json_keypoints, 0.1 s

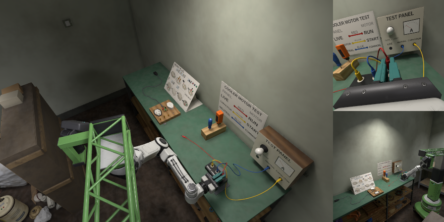R 311 -504 184, 31 -95 -5, -95 -31 0, 11. Base. Camera -170 -177 1336, 69 -8 -72, -21 -97 -10
{"arm": {"points": [273.7, -390.3, 189.9, 326.0, -499.4, 184.5, 296.6, -509.0, 184.4]}, "base": [0.0, 0.0, 0.000]}

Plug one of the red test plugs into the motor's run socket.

{"arm": {"points": [273.4, -389.9, 188.7, 320.3, -500.7, 183.0, 301.3, -506.9, 182.9]}}
